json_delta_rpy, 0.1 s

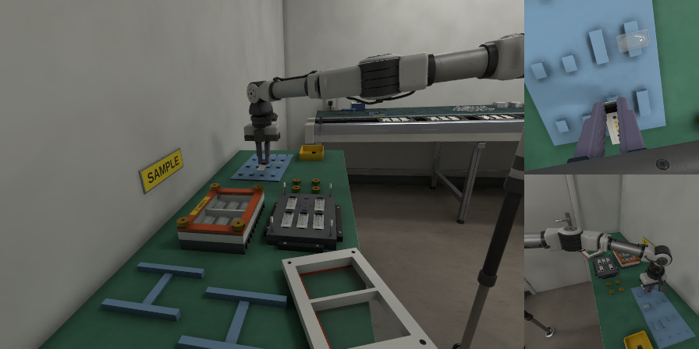R 859 -319 52, 1 -1 -100, -96 29 -1, 14. Base. Camera 868 574 346, 0 -93 -36, -100 2 -6

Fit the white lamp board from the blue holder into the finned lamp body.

{"arm": {"position": {"x": -1.5, "y": 3.3, "z": 17.9}, "grip": 0.00}}
